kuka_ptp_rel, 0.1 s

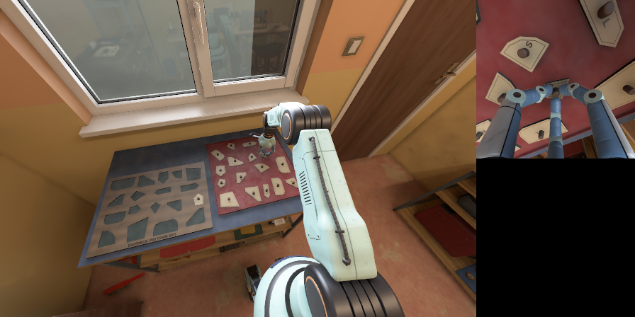R joints 9 58 66 2 48 54, 614 -97 26, 1 0 -100, 45 -89 0, 15, tips 0 -15 146, 13 8 146, -14 8 146. Torso joints 289. Base. Head -13 52. Camera 45 193 754, 61 -14 -78, -22 -98 0

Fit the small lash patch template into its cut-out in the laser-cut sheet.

GRIP(8.2)
SET_thumb({thumb_x 0.0, thumb_y 1.5, thumb_z 0.0})
SET_index({index_x -2.0, index_y -1.0, index_z 0.1})
SET_middle({middle_x 1.0, middle_y -0.6, middle_z 0.1})
